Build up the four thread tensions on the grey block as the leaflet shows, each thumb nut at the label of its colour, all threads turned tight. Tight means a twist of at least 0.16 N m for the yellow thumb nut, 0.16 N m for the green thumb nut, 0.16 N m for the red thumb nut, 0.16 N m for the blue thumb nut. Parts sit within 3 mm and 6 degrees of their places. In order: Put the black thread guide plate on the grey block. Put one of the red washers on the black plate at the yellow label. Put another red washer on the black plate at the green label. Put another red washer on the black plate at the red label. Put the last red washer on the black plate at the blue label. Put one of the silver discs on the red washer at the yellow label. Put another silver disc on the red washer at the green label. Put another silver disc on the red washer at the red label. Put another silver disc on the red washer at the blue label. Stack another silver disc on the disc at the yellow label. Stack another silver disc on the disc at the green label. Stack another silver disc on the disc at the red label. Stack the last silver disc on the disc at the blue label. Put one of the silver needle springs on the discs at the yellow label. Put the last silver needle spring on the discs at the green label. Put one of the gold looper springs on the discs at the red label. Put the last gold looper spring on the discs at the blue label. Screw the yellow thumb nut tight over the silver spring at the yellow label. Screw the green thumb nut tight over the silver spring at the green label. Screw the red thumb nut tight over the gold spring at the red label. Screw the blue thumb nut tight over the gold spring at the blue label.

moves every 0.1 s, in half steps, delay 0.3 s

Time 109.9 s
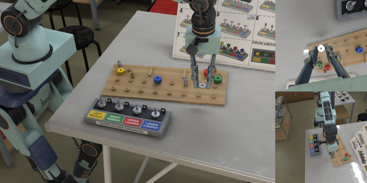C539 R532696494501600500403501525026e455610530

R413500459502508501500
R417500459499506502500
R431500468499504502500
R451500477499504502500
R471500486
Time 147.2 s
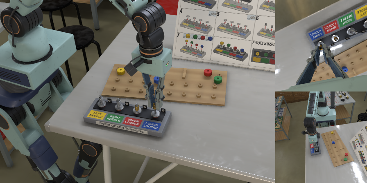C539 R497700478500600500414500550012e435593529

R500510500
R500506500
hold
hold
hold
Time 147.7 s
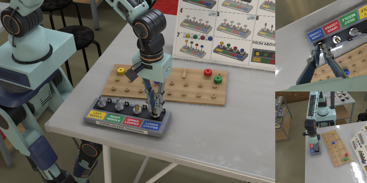C539 R497704478500600500414500550012e436594528

R500500500500500500510
hold
hold
hold
R500494500
R500484500
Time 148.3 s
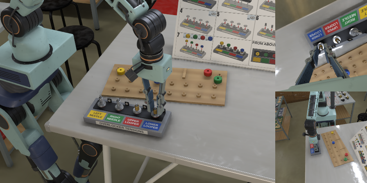C539 R497704478500600500414500550022e436594528

R500474500500500500513
R500466500
R497464505
R492470516500498500500
R484480534500496500500
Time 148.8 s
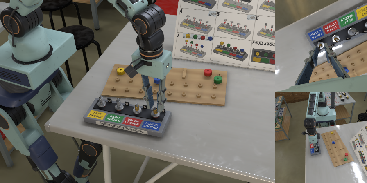C539 R497700478500600500414500550027e435593529

R475490553500492500500
R468496569500490500500
R462500577499490502500
R458500584499488502500
R459500589502488501500
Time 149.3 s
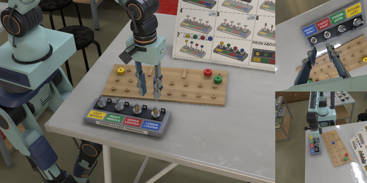C539 R493694487501600500411501546035e429588534

R458502586502488501500
R458506584502488501500
R460510585502488501500
R460518585501488503500
R460522581501488503500
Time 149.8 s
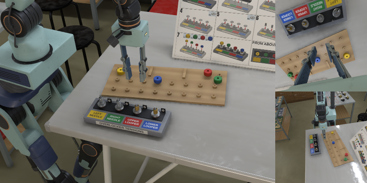C539 R482694510501600499407501536035e416579545

R462524577502488501500
R466522568502490501500
R475518553502492501500
R485512537
R490506522502498501500
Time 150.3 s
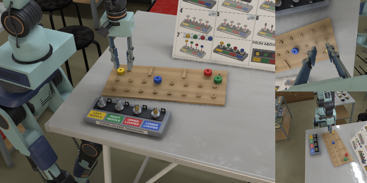C539 R471700533501600500403501525035e405575553

R496504509
R498502504
R499500502500500500500
hold
hold
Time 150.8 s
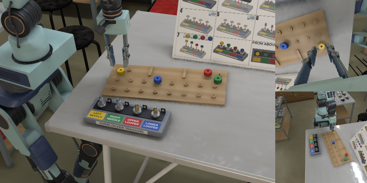C539 R467702540500600500403500522035e402575555

hold
R501516498
R501532498500498500500
R500538500
R500532500
R500524500
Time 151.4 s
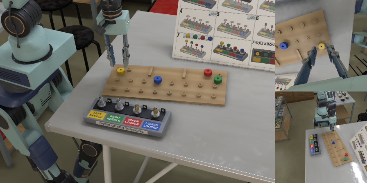C539 R467702540500600500403500522035e403575554

R500514500
R500508500
hold
hold
R500500500500500500484
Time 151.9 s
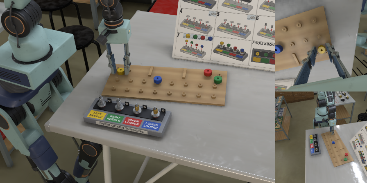C539 R468711540500600500402500521035e409576553

hold
hold
hold
hold
hold
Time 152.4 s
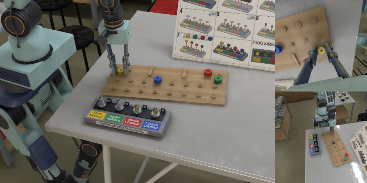C539 R467711540500600500402500521026e409576553

hold
R500500500500500500490
hold
hold
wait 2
R500488500
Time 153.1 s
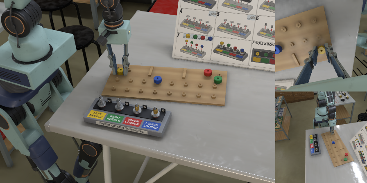C539 R467711540500600500402500521025e409576553

R500474500
R500462500
R499456497
R497450488
R492448474
R487454452
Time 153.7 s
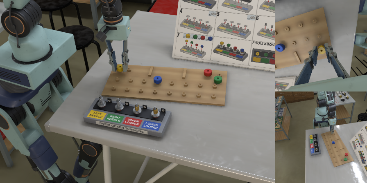C539 R467706540500600500402500521025e405575554

R481462432
R478476415
R475488407
R474498404
R472502403
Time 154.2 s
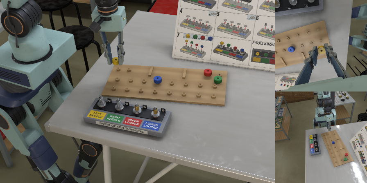C539 R465694530501600500402500521025e396574555

R476504409
R478506415
R480506433
R485504451
R492502470
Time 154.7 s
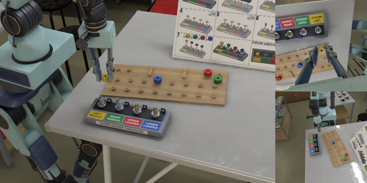C539 R458692506500600501402500521025e400575550

R497500483
R499500493
hold
hold
R500500500
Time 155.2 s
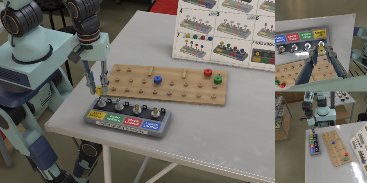C539 R454693492500600500402500521025e403576546

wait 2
R500506500
R500512500
R500514500
R500514500
R500510500
R500508500500506500500
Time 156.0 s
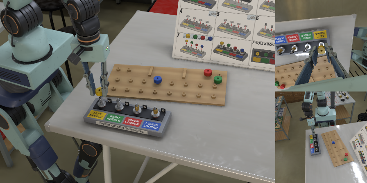C539 R454695491500600500402500521025e404576545

R498504499498536499500
R497502501498566499500
R497502501500580500500
R497502501500584500500
R496502503500582500500
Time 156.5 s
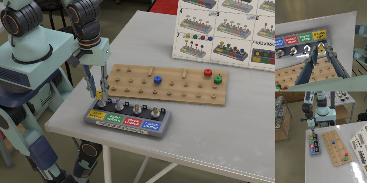C539 R454697492500600500406500533025e405576544

R496502503500582500500
R498502504500584500500
R498502504500584500500
R500502504500584500500
R500502504500584500500e507502510
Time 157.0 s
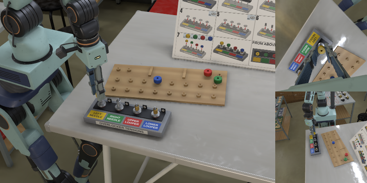C539 R453697492500600500455500589025e405576546

R501502503500584500500
R501502503499584502500
R503502504500586500500
R503502504500584500500
R504502502500584500500
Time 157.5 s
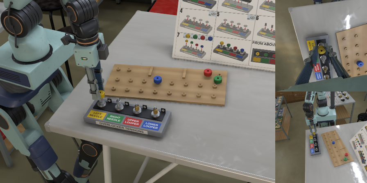C539 R453697493500600500532500595025e405576548

R504502502502582501500
R504502502502582501500
R504502502500584500500
R504502500500584500500
R504502500500584500500
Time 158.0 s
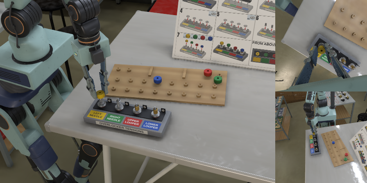C539 R454697494500600500590500543025e406576548

R504502500500584500500
R505502498502582501500
R504502497502582501500
R504502497500580500500
R504502497500570500500
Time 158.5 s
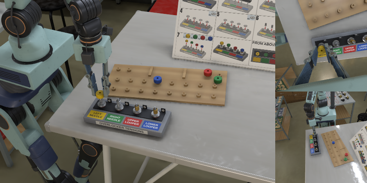C539 R455697494500600499596500473025e408576549

R504502497500558500500
R503502499500542500500
R501502498500526500500
R501502498500514500500e511502505
hold
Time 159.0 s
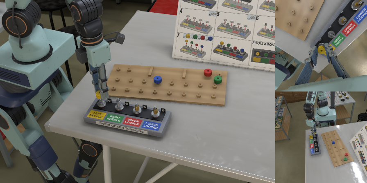C539 R456697494500600500550500413025e410577550

hold
hold
R500500500500500500500
hold
hold
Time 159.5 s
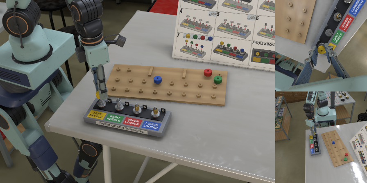C539 R456697493500600500538500407025e411577551

hold
R500500500500500500510
R500500500500500500507
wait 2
R500500500502482501500
R497502501502442501500
R495502502500410500500
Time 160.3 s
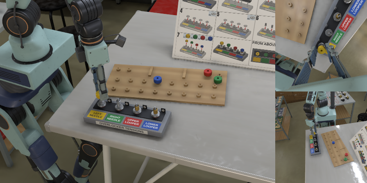C539 R456697493500600499538499407033e411577551

R493500501500398500500
R496500500500398500500
R498500499500398500500
R497500496500398500500
R497500496501398498500
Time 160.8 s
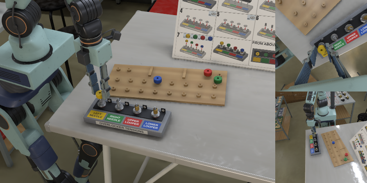C539 R455697494499600500583500444033e410577549

R499500497501398498500
R499500497500396500500
R501500498498396499500
R501500498498398499500
R500500500500398500500
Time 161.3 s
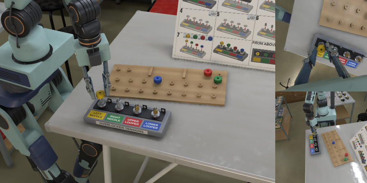C539 R454697493500600500593500537033e408576548

R500500500500396500500
R500500500500398500500
R500500500500398500500
R500500500500396500500
R500500500500396500500
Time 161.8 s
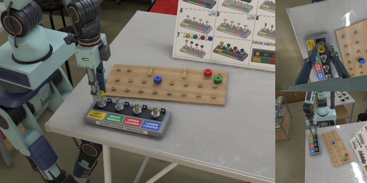C539 R454697493500600500520500598033e406576546

R500500500498398499500
R500500500498398499500
R500500500500398500500
R500500500500398500500
R500500500500396500500
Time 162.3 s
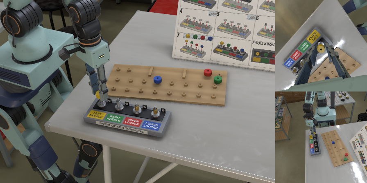C539 R454697493500600500430500571033e405576545

R500500500500396500500
R501500498500412500486
R500500500500452500500
hold
hold
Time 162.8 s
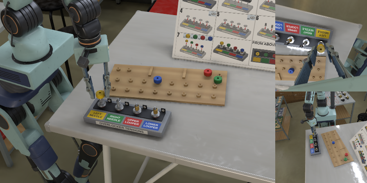C539 R454697493500600500402500482033e404576544

hold
R498500499500500500500
R498500499500516500490
R498500499500556500500
R498500499500590500500
